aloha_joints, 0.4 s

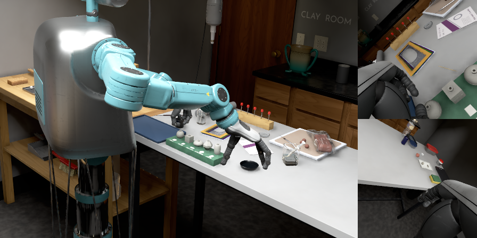R joints 77 108 -92 127 53 -52 58, 323 -504 222, 0 1 -100, 91 -42 0, 96, tips 15 -12 123, 21 106 124, 4 106 125. L joints 42 34 -72 112 15 -92 90, 419 144 79, -2 -4 -100, -94 -34 3, 9, tips 17 -30 107, 18 -64 108, 6 -44 74. Torso joints 570. Base. Camera -390 -1590 829, 39 85 -35, 91 -40 4
[0.739, 0.593, -1.261, 1.959, 0.253, -1.602, 1.569, 0.09, 0.017, -0.030, 0.107, 0.018, -0.064, 0.108, 0.006, -0.044, 0.074, 1.350, 1.889, -1.599, 2.212, 0.930, -0.910, 1.018, 1.00, 0.015, -0.012, 0.123, 0.021, 0.106, 0.124, 0.004, 0.106, 0.125, 0.570, 0.000, 0.000, 0.000]

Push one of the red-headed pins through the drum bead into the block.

[0.738, 0.596, -1.260, 1.959, 0.254, -1.599, 1.569, 0.09, 0.017, -0.030, 0.107, 0.018, -0.064, 0.108, 0.006, -0.044, 0.074, 1.351, 1.888, -1.598, 2.216, 0.928, -0.915, 1.022, 1.00, 0.015, -0.012, 0.123, 0.021, 0.106, 0.124, 0.004, 0.106, 0.125, 0.570, 0.013, 0.027, -0.109]
